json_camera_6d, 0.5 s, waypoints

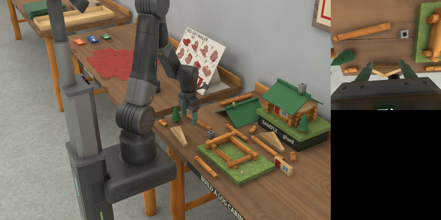R 109 42 1801, 5 87 49, 51 40 -76, 74. Base. Camera 1036, -4 -86 -50
{"arm": {"position": [0.109, 0.042, 1.801], "rotation": [0.859, -0.288, 0.423, 0.509, 0.403, -0.760], "gripper": 0.074}, "base": [0.000, 0.000, 0.000]}

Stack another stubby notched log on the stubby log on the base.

{"arm": {"position": [0.003, 0.021, 1.889], "rotation": [0.857, -0.291, 0.426, 0.514, 0.409, -0.754], "gripper": 0.074}, "base": [0.000, 0.000, 0.000]}
